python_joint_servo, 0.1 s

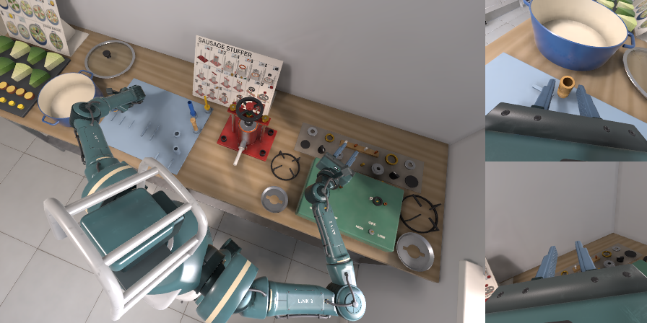R joints 72 60 -74 112 2 -55 81, 629 -282 331, 99 -6 -10, -6 -100 0, 35. L joints 80 71 -122 61 -124 79 -51, 305 746 53, -41 70 -58, 86 51 0, 42. Torso joints 446. Base. Camera 137 -178 1081, 29 20 -93, 61 -80 2
right.servo_j([1.264, 1.044, -1.287, 1.950, 0.039, -0.957, 1.415])
right.gripper.move(0.035)
left.servo_j([1.398, 1.244, -2.127, 1.073, -2.157, 1.387, -0.897])
left.gripper.move(0.042)
torso.move(0.446)
base.move(0.000, 0.000, 0.000)

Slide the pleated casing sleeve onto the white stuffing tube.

left.servo_j([1.379, 1.242, -2.128, 1.049, -2.150, 1.359, -0.903])
